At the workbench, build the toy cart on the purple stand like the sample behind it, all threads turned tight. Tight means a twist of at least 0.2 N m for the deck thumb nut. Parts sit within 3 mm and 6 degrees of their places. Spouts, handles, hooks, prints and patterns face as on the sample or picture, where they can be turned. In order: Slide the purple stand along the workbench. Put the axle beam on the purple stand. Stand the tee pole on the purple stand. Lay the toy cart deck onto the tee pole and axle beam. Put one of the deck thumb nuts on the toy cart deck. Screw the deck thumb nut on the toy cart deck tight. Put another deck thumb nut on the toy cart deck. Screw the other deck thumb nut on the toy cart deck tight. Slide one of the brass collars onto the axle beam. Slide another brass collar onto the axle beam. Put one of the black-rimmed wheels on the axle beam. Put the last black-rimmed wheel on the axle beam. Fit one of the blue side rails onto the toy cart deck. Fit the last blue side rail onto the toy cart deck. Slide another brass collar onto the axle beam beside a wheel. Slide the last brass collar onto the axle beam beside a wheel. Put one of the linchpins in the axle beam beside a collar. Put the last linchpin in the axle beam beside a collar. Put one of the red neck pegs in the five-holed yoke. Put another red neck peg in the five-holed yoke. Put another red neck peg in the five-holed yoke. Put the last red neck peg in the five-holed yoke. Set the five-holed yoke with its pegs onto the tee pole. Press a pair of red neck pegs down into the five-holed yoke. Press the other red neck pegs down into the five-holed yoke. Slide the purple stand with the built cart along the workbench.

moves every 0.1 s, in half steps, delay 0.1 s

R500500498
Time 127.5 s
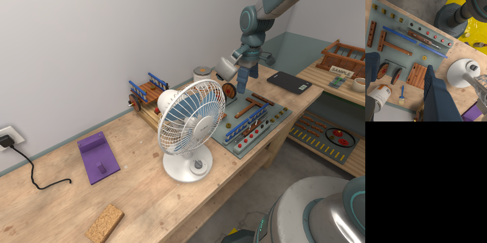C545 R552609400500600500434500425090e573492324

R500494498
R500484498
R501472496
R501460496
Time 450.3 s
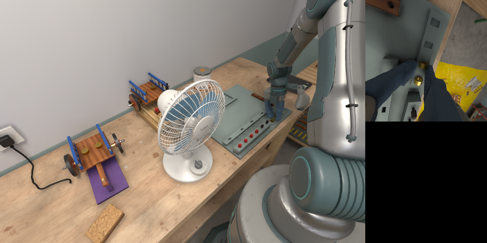C545 R610662412519595477561470427023e585526371

hold
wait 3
R503502495500500500504
hold
hold
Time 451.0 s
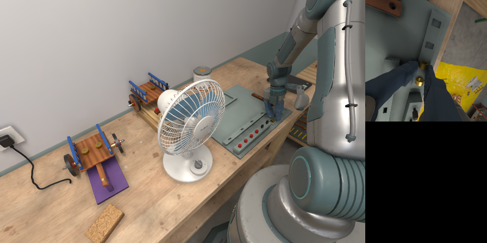C545 R609663412519596478561471426019e585526371

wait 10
R504502493498500500500
hold
hold
hold
hold
R504502493498500500505
hold
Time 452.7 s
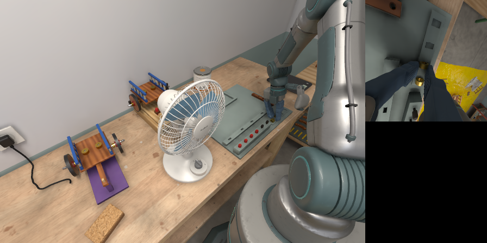C545 R609662412519596478561471426018e585526371

hold
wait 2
R504486493
R501466494
R488438499502500500500
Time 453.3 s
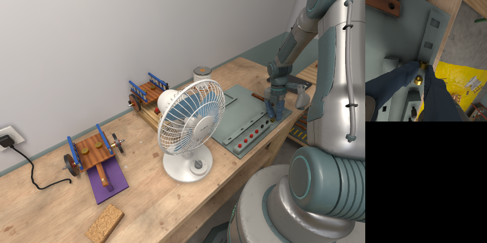C545 R610661412519595477561470427017e585526370

R470418503
R442406509503500503500
R417406514505502505500
R398414514505502505500
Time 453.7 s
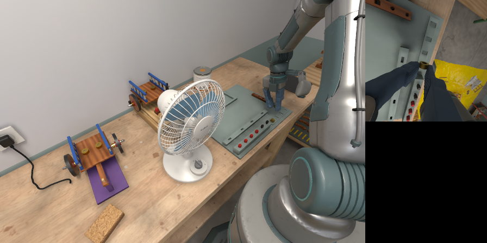C545 R602644414518596479561472426017e580516363

R391422508503502505500
R383434502
R378442497501500504500
R373450491
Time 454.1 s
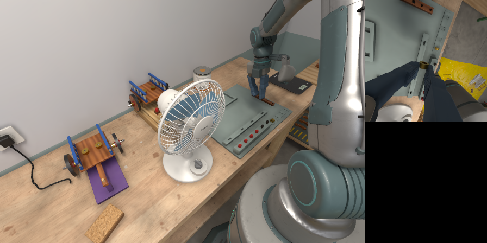C545 R582630415516597481561475425017e569507354

R371454489
R370460487500500500500
R368462484
R369464482498500500500
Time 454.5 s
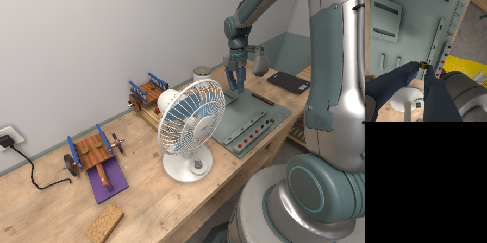C545 R552619413516597482561476425017e558504349

R369466482
R369470482498500502500
R369472480498500502500
R368474478
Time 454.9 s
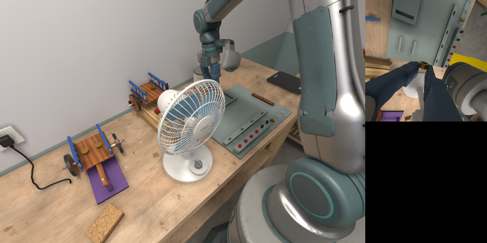C545 R525612410517597481561474425017e547504346

R366476475498500500500
R367480472
R368484468502500502500
R369488464503502505500
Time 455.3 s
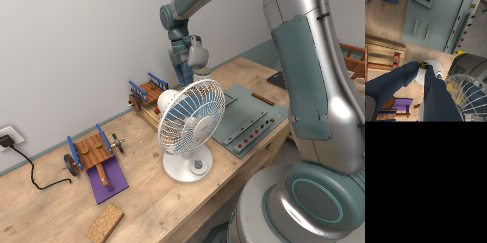C545 R498606404518596480561473426017e535507345

R369490462505502505500
R370496458505502505500
R371502454506502508500
R372508448506502508500
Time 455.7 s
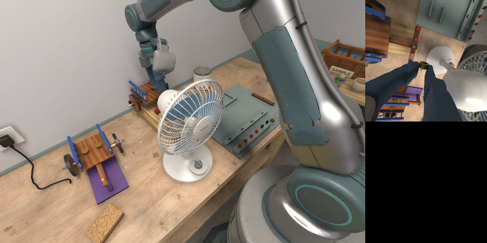C545 R471604396515597483561477424017e523510342

R373510446508502508500
R376514443510502510500
R378518441512502511500
R381522436513502513500
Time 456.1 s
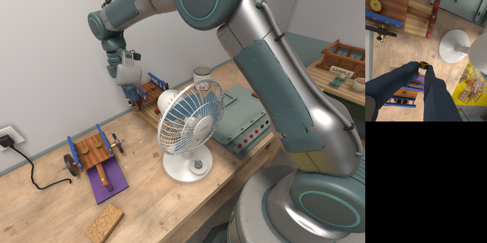C545 R445606385510599489561485422017e512515337

R382526434513504513500
R387530431515504514500
R389534429515504514500
R389538427517504514500
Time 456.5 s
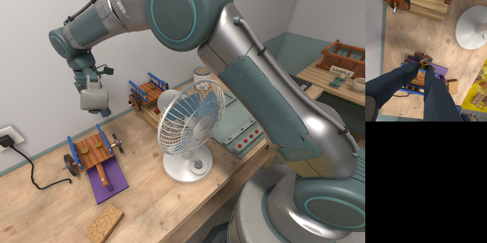C545 R421611371502600499560498420017e501520330

R389538427517504514500
R391542428519502515500
R394544426517502514500
R395548429517504514500
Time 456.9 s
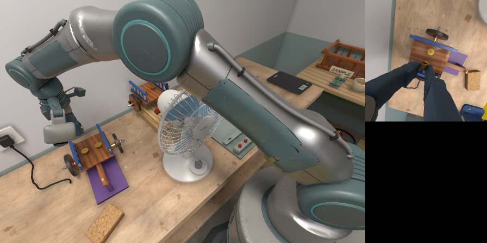C545 R402618358494599509558511419017e490527320

R397552431517504514500
R401564432517502514500
R410574438515502514500
R438592459510502509500
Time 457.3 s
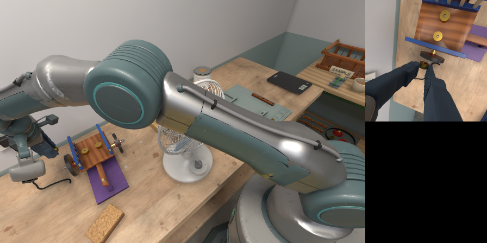C545 R378630341485596522554527420017e479541310

R468600480507500506500
R491592496
R500570500
R503548503500500502500
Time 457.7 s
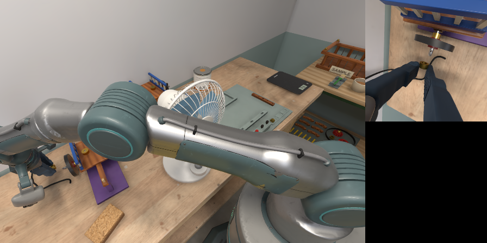C545 R371648337483595527553532421017e471556306

R505532503
R504516501
hold
hold
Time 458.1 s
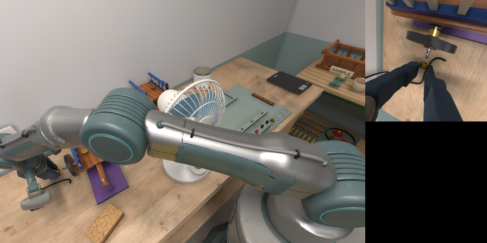C545 R371654337482595526552532421017e470559307

hold
hold
hold
R505500503
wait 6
R510500502
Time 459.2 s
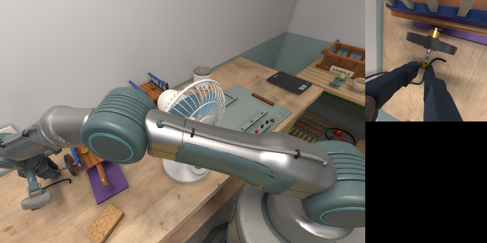C545 R371654338482595526552532421017e471559307

R515500506498500500500
R513500505
hold
hold
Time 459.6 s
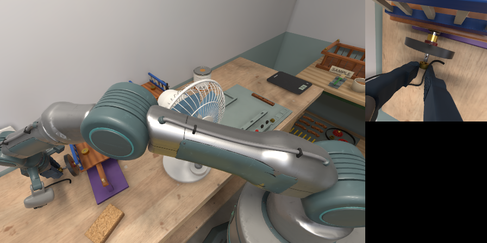C545 R373654338482595526552531421017e471557307

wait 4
R506500501
R509500504
R515498507
R516498510
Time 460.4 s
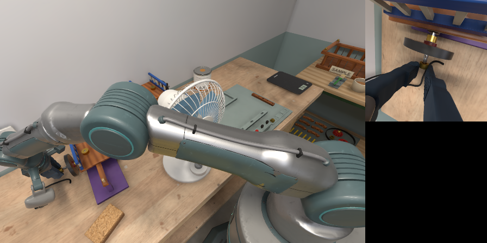C545 R374654339482595526553531421017e471557308

R520498511
R522500513
R524500514
R522500513
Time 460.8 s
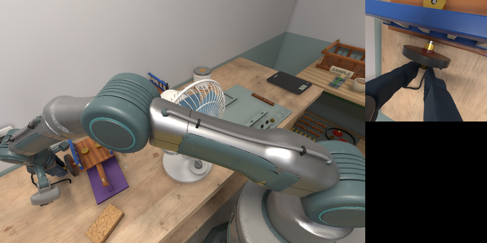C545 R377654341482595526553531421017e473553309

R515500507
hold
hold
hold
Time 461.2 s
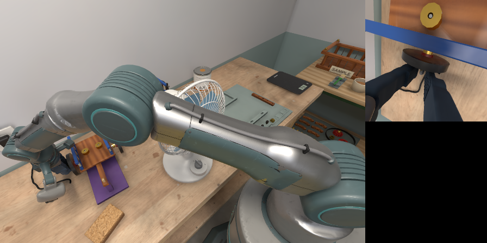C545 R379654342482595526552531421017e474550310

hold
hold
hold
hold
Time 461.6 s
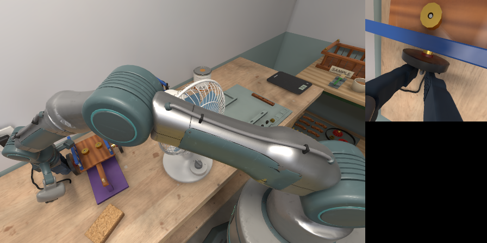C545 R379654342482595526553531421017e474550310

hold
hold
hold
hold
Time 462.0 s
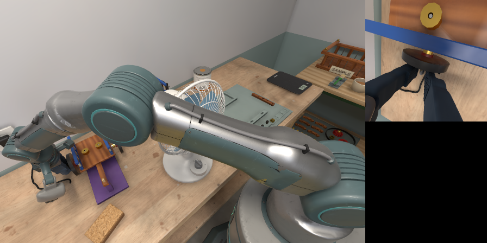C545 R379654342482595526553531421017e474550310

hold
hold
hold
hold
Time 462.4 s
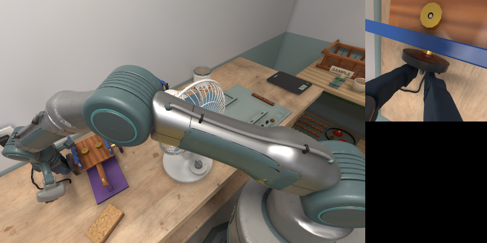C545 R379654342482595526553531421017e474550310

hold
hold
R504500501500500502510
R504500501500500502507
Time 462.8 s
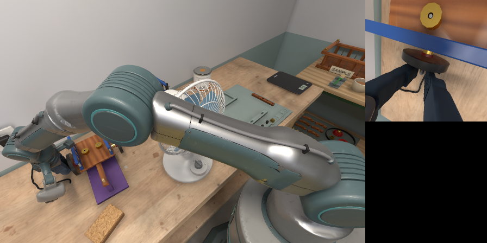C545 R379654342482595526553531421017e474550310

hold
hold
R502498498
R501490496
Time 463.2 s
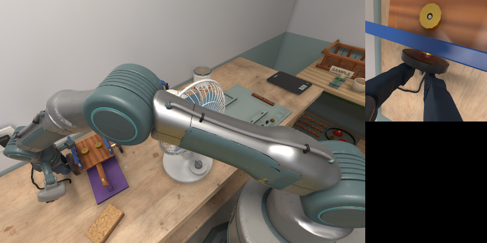C545 R380654343482595525552531421024e474550310

R501478496
R499454496
R500432498500502500500
R511404507500506498500
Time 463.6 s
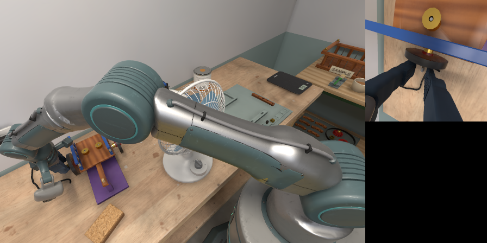C545 R379650342482595525552531421024e475548309

R530392519498516498500
R560400542495534497500
R589420561491550496500
R604436573487558495500
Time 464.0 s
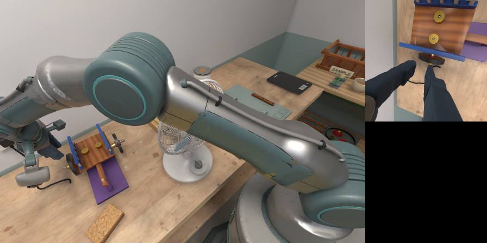C545 R385629346486596526543530415024e481536310

R610444574486560497500
R612452575486562497500
R614456577488564497500
R614460577488566499500
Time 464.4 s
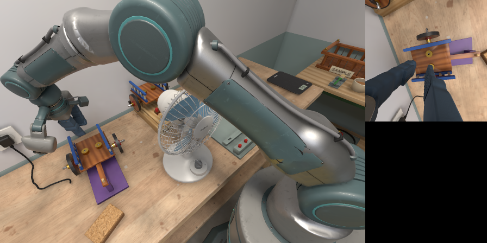C545 R403618359496598521510521403024e492524318

R616464576487566501500
R616468574487564503500
R617472570487562503500
R621478565488562506500
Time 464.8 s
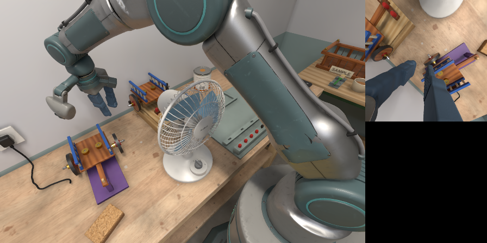C545 R429609376503599511460511409024e505515326

R623482561490562506500
R627488556492560506500
R628494552492558506500
R631502546494556509500
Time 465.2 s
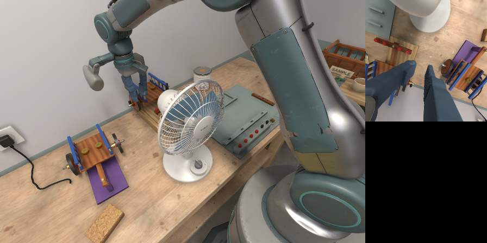C545 R453605390501600502424501434024e520506332

R632506543496554509500
R633510537496552507500
R632514534496550507500
R633520530498548508500
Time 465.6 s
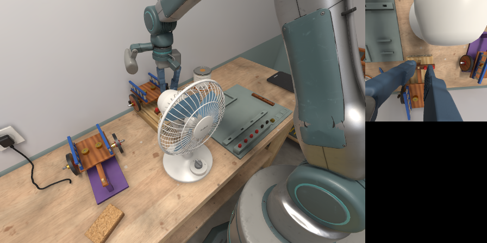C545 R477606398494600499407494464024e536500333

R633524526500548508500
R633528520500546508500
R633532518501544506500
R632534516503542507500
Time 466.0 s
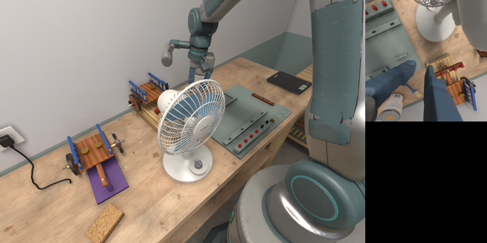C545 R504610405487599500401487499024e549496333

R632536514503540507500
R633538512503540505500
R633540512503540505500
R633540512503540505500
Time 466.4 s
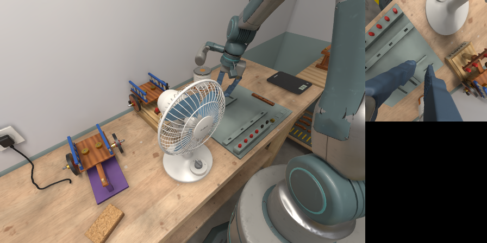C545 R535618409481598506407480531024e560495333

R633542510505538505500
R633542512505536503500
R633542512505536503500
R631544511505536503500
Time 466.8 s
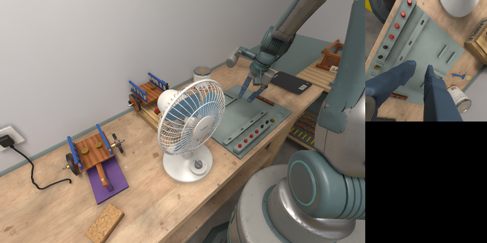C545 R558625411479597513419475553024e571496337

R631548510505532503500
R629554509504526501500
R619560507502518500500
R592572503
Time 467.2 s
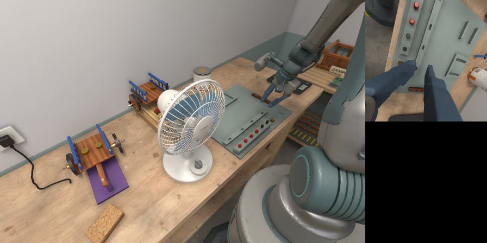C545 R589635414479595522436470571024e584501343

R562578500500502498500
R529572498
R508558500
R500542500
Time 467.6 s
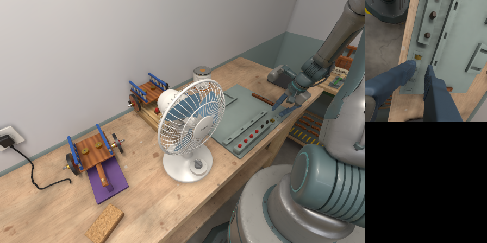C545 R603650415480595522439470573024e595510352

R498530500
hold
R498506498
hold
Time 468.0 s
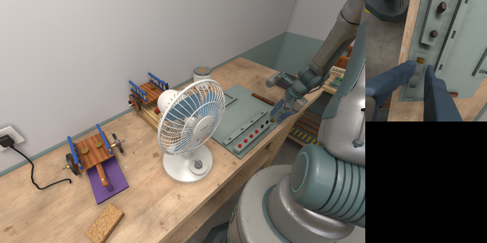C545 R603656415481595523439470573024e596514356

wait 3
R497500495
hold
R497502495
R498502498
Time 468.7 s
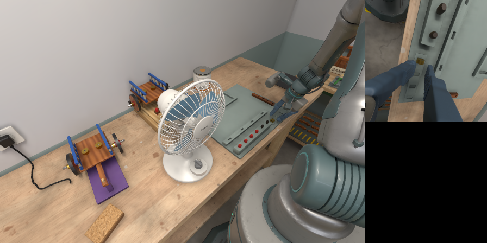C545 R603656414481595523439470573024e596514356

hold
hold
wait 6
R502514498
R504526499
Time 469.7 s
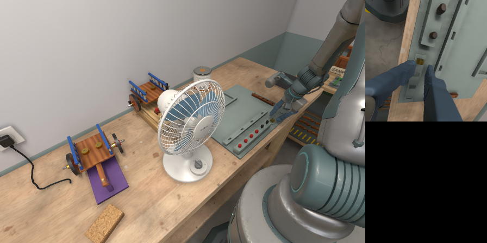C545 R603657414481595523439470573024e596514356

R502532498502502500500
R500526498
R499518496
hold
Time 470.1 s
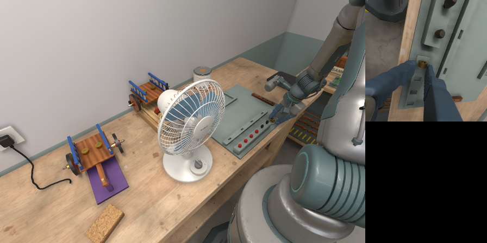C545 R603662414481595523439470573024e598517359

hold
R500504498500500500491
hold
hold
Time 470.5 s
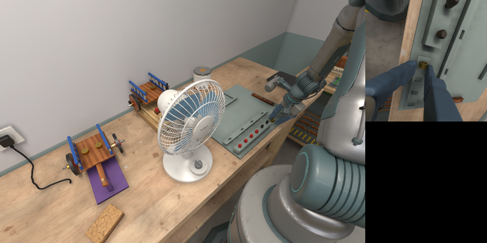C545 R603662414481595523439470574023e598518359

R498502502
hold
R498502502500500500493
R498502502500500500504
hold
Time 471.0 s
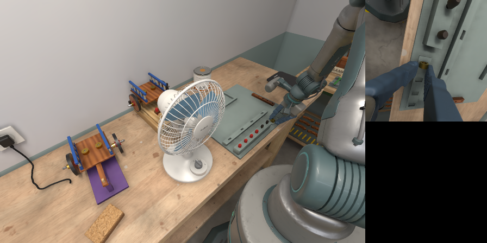C545 R604662414481595523440470574019e598518359

hold
hold
hold
R495486503
R495466503
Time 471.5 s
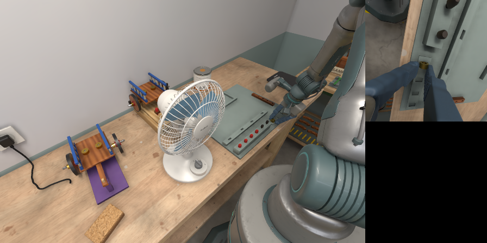C545 R604662414481596523440470574018e598518359

R492438500
R481418496
R449410497500504500500
R418414500500506500500
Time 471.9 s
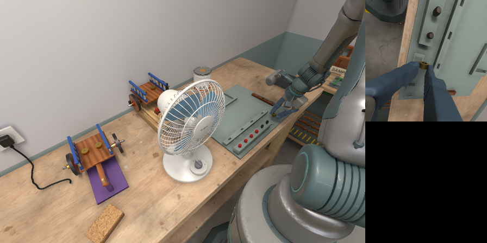C545 R602651414481595523440470574017e594510352

R393424500500506500500
R385434500
R379444501500502502500
R376450502
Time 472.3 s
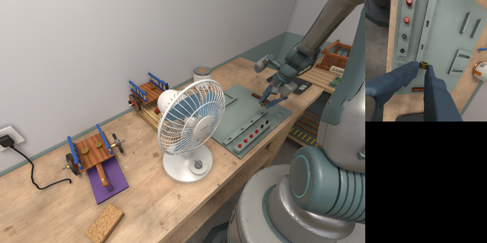C545 R582635415483595524442470576017e580500342

R374454504
R374456504
R372458504
R372460505
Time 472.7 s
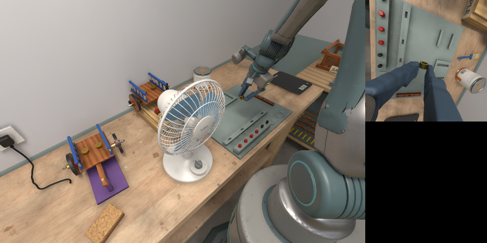C545 R560626415483596524443470577017e568495335

R372462505502498502500
R372464505
R372464505500496502500
R370466505
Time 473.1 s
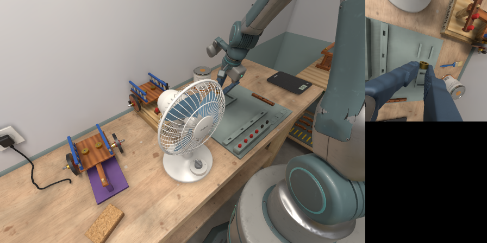C545 R530617416482595524442470576017e558494331

R370468503
R369472497502498502500
R368478492
R367482488
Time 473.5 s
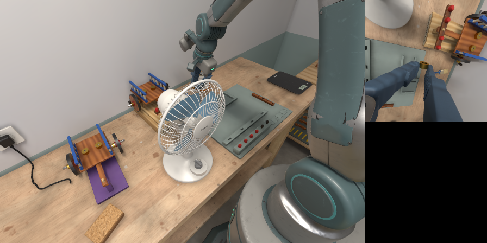C545 R503610417482596524441470575017e549495331

R369492482
R368500474500500500500
R373512463500502500500
R379524454
